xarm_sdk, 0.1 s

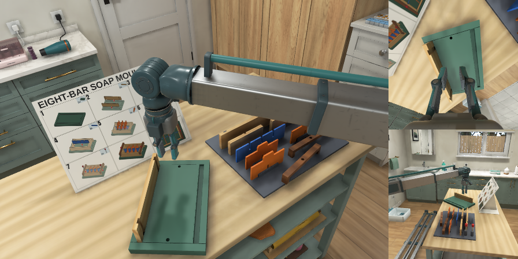R 636 -720 145, 1 0 -100, -66 75 -1, 27. Base. Camera 810 -191 657, -35 -70 -63, -85 52 -10
arm.set_servo_cartesian([635.8, -719.7, 144.5, -179.7, 0.2, -138.4])
arm.set_gripper_position(242)
base.move(0.0, 0.0, 0.0)

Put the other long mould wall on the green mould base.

arm.set_servo_cartesian([568.5, -729.6, 146.5, -180.2, 0.2, -148.4])
base.move(-0.1, 0.0, 0.0)
